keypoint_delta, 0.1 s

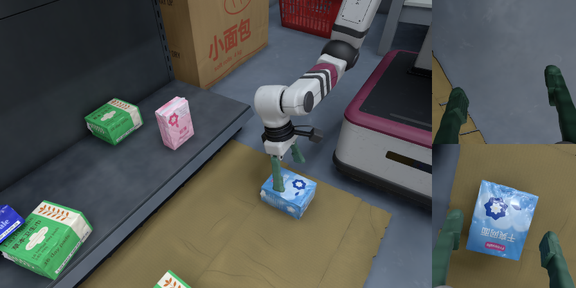R 136 570 501, 22 96 -17, -60 0 -80, 100. L 432 459 153, 5 100 -1, 77 -4 -63, 100. Camera 683, -6 67 74, 100 9 0

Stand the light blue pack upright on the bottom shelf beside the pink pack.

R500501500500500500500500500
